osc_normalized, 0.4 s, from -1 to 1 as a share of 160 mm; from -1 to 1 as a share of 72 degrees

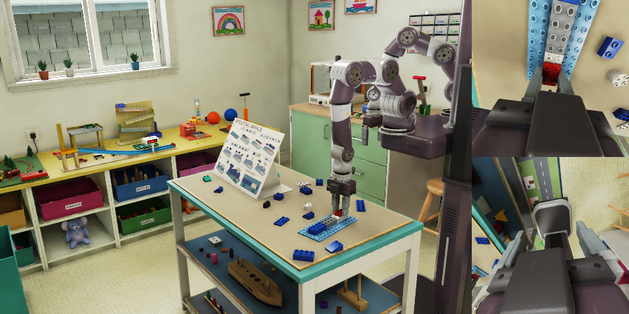R 349 -22 165, 0 0 -100, 0 -100 0, 94. L 69 459 49, 0 1 -100, 98 17 0, 31. Base. Camera -952 1495 731, 82 -48 -31, -52 -85 -5

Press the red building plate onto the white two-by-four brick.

[0.000, 0.003, 0.000, 0.000, 0.000, 0.000, -1.00, 0.001, 0.005, 0.072, 0.004, 0.000, 0.000, 0.09, 0.000, 0.000, 0.000]
